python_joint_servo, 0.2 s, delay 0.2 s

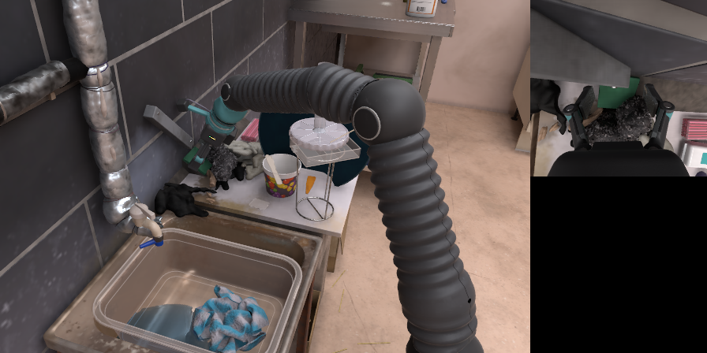R joints 33 23 88 18 39 -55, 666 -337 688, 54 -12 -84, 14 -96 23, 78. Torso joints 151. Camera 217 509 1261, 25 -79 -56, -95 -32 2
arm.servo_j([0.572, 0.399, 1.527, 0.309, 0.687, -0.968])
arm.gripper.move(0.078)
torso.move(0.151)

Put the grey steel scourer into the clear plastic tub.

arm.servo_j([0.562, 0.430, 1.520, 0.311, 0.661, -0.966])
arm.gripper.move(0.070)
